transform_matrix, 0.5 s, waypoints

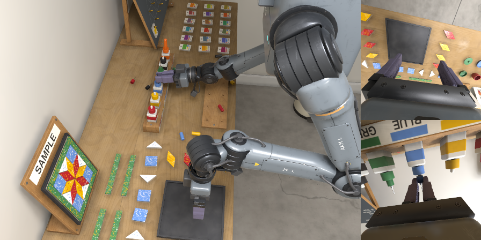R 429 -301 119, 98 0 -19, 0 100 0, 15. L 221 290 209, 0 0 -100, 0 100 0, 94. Base. Camera 218 822 1119, 7 -67 -74, -99 -11 0
right matrix: -0.192 -0.002 0.981 0.429 0.003 1.000 0.003 -0.301 -0.981 0.003 -0.192 0.119; gripper: 0.015
left matrix: -1.000 0.000 0.000 0.221 0.000 1.000 0.000 0.290 0.000 0.000 -1.000 0.209; gripper: 0.094
base: 0.000 0.000 0.000

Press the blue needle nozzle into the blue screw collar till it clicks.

right matrix: -0.248 -0.003 0.969 0.425 0.001 1.000 0.004 -0.301 -0.969 0.002 -0.248 0.100; gripper: 0.000
left matrix: -1.000 0.000 0.000 0.220 0.000 1.000 0.000 0.290 0.000 0.000 -1.000 0.209
